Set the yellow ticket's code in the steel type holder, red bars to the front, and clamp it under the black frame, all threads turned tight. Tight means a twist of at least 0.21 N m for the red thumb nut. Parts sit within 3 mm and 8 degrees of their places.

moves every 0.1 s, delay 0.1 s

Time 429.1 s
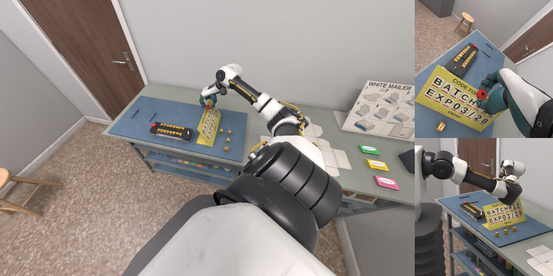C553 R499621400500600500401500517020t515530624i524565625m506564625r490542556l478542551e566581330 E454553

R452510467500456500500
R454520468500458500500
R458527470500462500500
R466531475500469500500
R475530480500476500500
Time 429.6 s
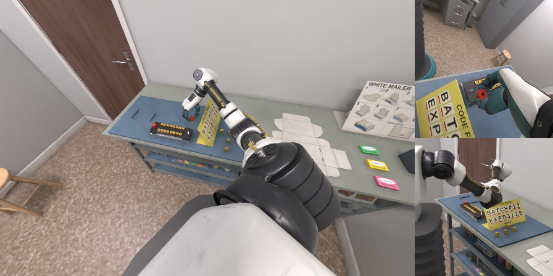C553 R478630385499600500413499451020t515530624i524565625m506564625r490542556l478542551e536595331 E454553

R485523488500485500500
R493514493500492500500
R498505497
R500501498
hold
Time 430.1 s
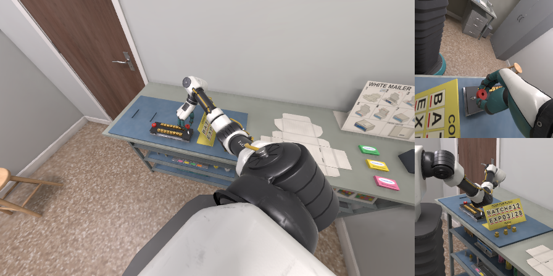C553 R472639381499600500424499435020t515530624i524565625m506564625r490542556l478542551e523599329 E454553

Rt500513496i499493498r500501500
hold
hold
hold
hold
